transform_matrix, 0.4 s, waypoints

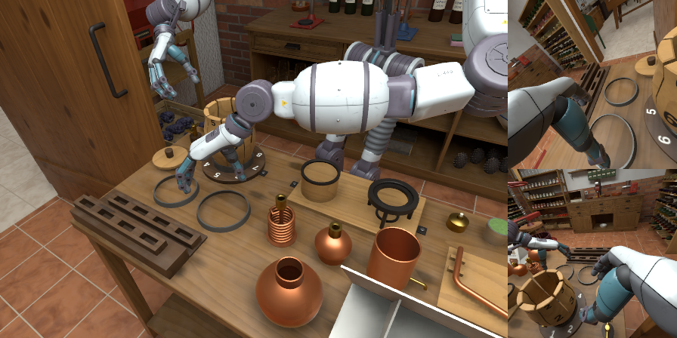R 623 -235 236, -21 58 -79, 96 26 -7, 80, tips 21 8 153, 29 108 154, 6 108 155. L 727 75 115, 3 -1 -100, -88 47 -3, 119, tips 21 15 151, 30 -127 155, 6 -127 154. Base. Camera 996 644 654, -44 -63 -64, -79 61 -6
right matrix: -0.168 0.963 -0.209 0.623 0.775 0.260 0.575 -0.235 0.609 -0.065 -0.791 0.236; gripper: 0.080; thumb: 0.021 0.008 0.153; index: 0.029 0.108 0.154; middle: 0.006 0.108 0.155
left matrix: -0.471 -0.882 0.030 0.727 -0.882 0.471 -0.015 0.075 -0.001 -0.033 -0.999 0.115; gripper: 0.119; thumb: 0.021 0.015 0.151; index: 0.030 -0.127 0.155; middle: 0.006 -0.127 0.154
base: 0.000 0.000 0.000

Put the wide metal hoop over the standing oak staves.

right matrix: -0.168 0.963 -0.209 0.623 0.775 0.260 0.575 -0.235 0.609 -0.066 -0.791 0.236; middle: 0.006 0.109 0.155
left matrix: -0.479 -0.877 0.029 0.725 -0.878 0.479 -0.015 0.078 -0.001 -0.033 -0.999 0.091; thumb: 0.021 0.024 0.146; index: 0.030 -0.143 0.147; middle: 0.006 -0.140 0.149
